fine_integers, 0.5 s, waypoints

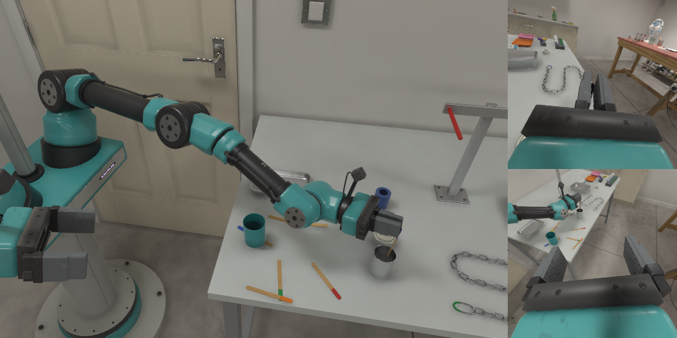R 548 -379 369, 85 46 -26, 52 -82 23, 94. L 1012 -22 168, 96 -25 12, -25 -97 0, 9. Camera 885 -642 807, -22 72 -65, 96 30 0
54785,-37905,36872,-22214,-8631,-18057,9400,101179,-2249,16806,19480,-2504,22004,873

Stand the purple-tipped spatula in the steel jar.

54787,-37900,36874,-22213,-8632,-18057,9400,101190,-2282,12543,19431,-2503,22054,0
